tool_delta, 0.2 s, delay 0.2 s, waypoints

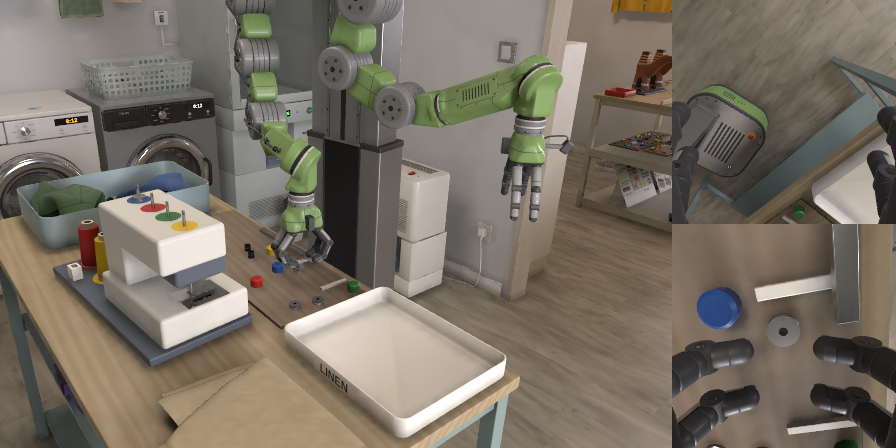R -71 615 1208, 0 100 0, 87 0 49, 36, tips 18 -26 130, 18 26 131, -18 26 130, -18 -25 130. L 389 424 1129, 0 100 0, -14 0 -99, 126, tips 18 74 147, 18 -74 147, -18 -74 147, -18 74 147. Base. Camera 1422, 1 39 92, 100 -1 0

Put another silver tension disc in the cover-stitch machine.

R500499530500500500501t500500500i500500500m500499500r500500500 L500500500500500501500 B500500500
